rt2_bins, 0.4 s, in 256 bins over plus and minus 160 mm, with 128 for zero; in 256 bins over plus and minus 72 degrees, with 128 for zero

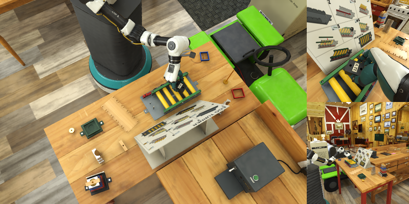R 665 -286 108, 47 0 -88, -1 -100 0, 24, tips 15 20 124, 15 73 125, 6 45 63, -10 42 56, -22 42 51. Base. Camera 816 -847 1315, -17 32 -93, 84 54 3

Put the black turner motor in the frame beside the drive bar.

0 84 52 131 128 126 98 232 128 128 128 128 128 128 128 128 128 128 128 128 128 128 128 128 128 128
